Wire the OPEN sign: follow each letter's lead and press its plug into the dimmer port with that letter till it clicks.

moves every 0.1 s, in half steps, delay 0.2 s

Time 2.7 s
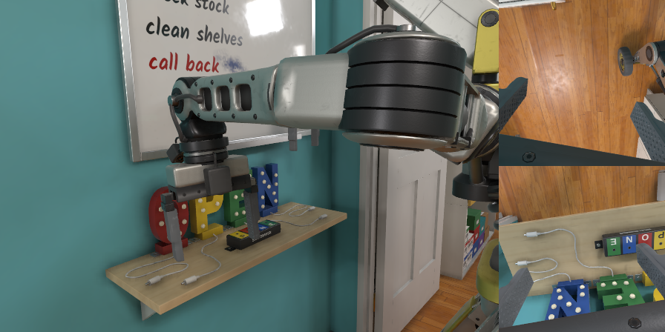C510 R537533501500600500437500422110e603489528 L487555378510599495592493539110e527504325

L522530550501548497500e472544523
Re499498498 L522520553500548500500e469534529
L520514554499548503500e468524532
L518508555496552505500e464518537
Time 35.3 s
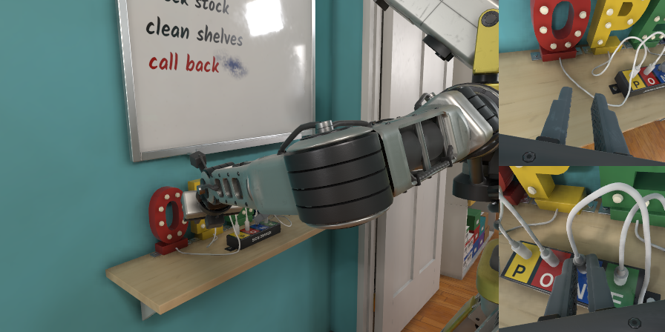C510 R501584497425563522529501596011e599530525 L471562440472554580595500533022e518518333

R504536500497500492500
R504536500
hold
hold
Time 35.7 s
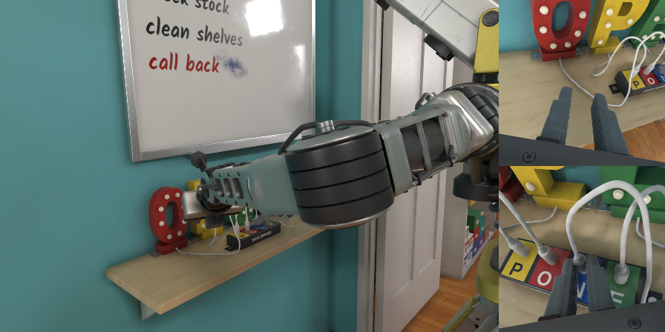C510 R501585497426563522529500596011e598531525 L471562440472554580595500533022e518518333

R504518500
R502508499498500497500
R502502499
R502498499499500498500e498490501
R502496499
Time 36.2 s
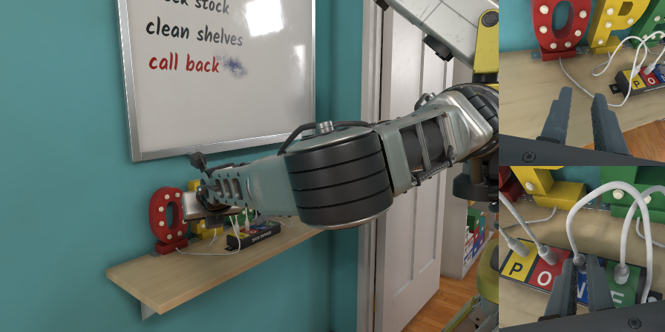C510 R501585497426563522529501596011e599531525 L471562440473554580595500533022e518518333

hold
hold
R502496499500500500511
hold
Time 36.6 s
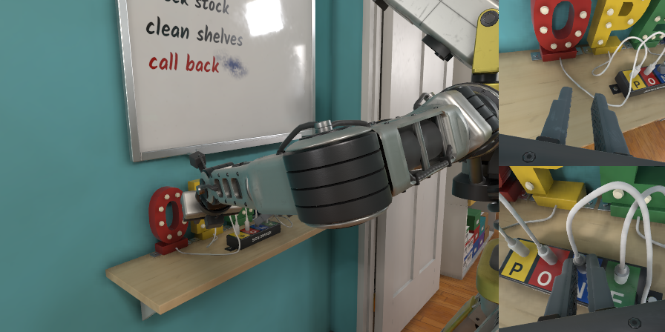C510 R501585497426564522529501596011e598529525 L471562440472554580595500533022e518518333

hold
hold
R511494498
R531484492
